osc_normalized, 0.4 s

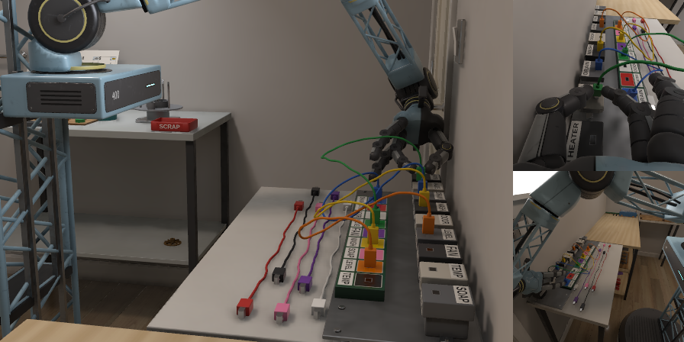R 771 129 95, 1 -87 -50, -100 0 -1, 12, tips 0 -21 176, 30 94 176, 0 15 178, -30 95 176. Base. Camera 673 -1274 394, -17 96 -22, 98 18 0

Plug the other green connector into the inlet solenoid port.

[-0.004, -0.009, -0.016, 0.000, 0.000, 0.000, 0.99, 0.000, 0.000, 0.000, 0.000, 0.000, 0.000, 0.000, 0.000, 0.000, 0.000, 0.000, 0.000, 0.000, 0.000, 0.000]
